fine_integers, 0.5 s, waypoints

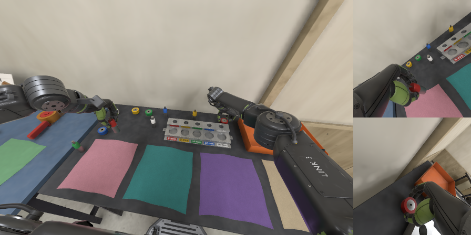R 662 -197 886, 1 0 -100, 28 -96 0, 43, tips 15 20 125, 24 77 126, 6 79 125, -10 40 66, -21 39 60. L 398 328 1053, 0 -1 -100, -100 0 0, 17, tips 15 -28 125, 24 -61 125, 6 -58 125, -10 -43 56, -22 -42 51. Base. Head 9 43. Camera 105 15 1397, 72 11 -69, 15 -99 0
66166,-19711,88649,31067,4460,91,4336,1505,2001,12452,2396,7730,12565,592,7944,12522,-995,4045,6601,-2132,3924,5951,39776,32754,105283,22196,-22138,57,1656,1481,-2817,12461,2361,-6145,12514,551,-5801,12481,-980,-4267,5556,-2185,-4193,5086,0,0,0,1504,7581

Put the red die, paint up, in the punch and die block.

66161,-19731,88642,31068,4460,92,2418,1704,4629,11752,2287,6227,12258,592,6635,12212,-992,4041,6131,-2017,3979,5490,39793,32725,105370,22199,-22141,60,148,1562,-4911,11774,2146,-5023,12114,537,-4664,11934,-1000,-4208,5604,-2151,-4194,5091,-8,10,0,1509,7581
